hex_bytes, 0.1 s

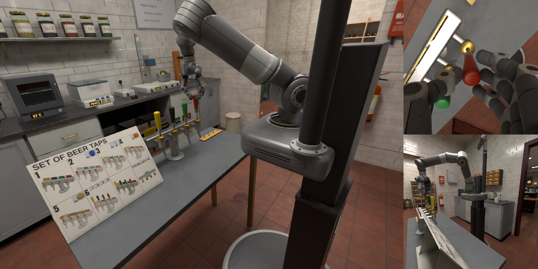R -53 242 1049, 8 100 0, 99 -8 -9, 23, tips 0 -23 176, 30 16 177, 0 23 179, -30 14 177. Base. Camera 1392, -3 42 91, 100 6 0

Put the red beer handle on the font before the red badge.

8037FE81F800800800F1B800800800800800800800800800800800800800800800
